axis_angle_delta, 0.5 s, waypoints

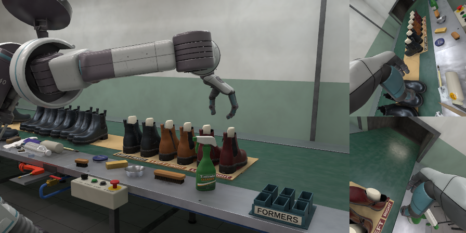R 719 -445 1050, 6 9 -99, 17 -98 -8, 59, tips 21 18 153, 30 98 154, 6 98 155. L 443 538 1062, 20 17 -96, -67 74 -1, 60, tips 21 -17 153, 30 -98 155, 6 -98 154. Base. Camera -403 -1236 1253, 71 68 -16, 69 -72 1

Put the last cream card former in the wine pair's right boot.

right position: -4.5 -0.8 1.6; rotation: 0.18 0.98 0.01 0.7; gripper: 6.0; thumb: 0.0 0.0 0.0; index: 0.0 0.0 0.0; middle: 0.0 0.0 0.0
left position: 0.0 0.1 0.0; rotation: 0.71 0.64 0.29 0.1; gripper: 6.0; thumb: 0.0 0.0 -0.1; index: 0.0 0.0 0.0; middle: 0.0 0.0 0.0
base: 0.0 0.0 0.0
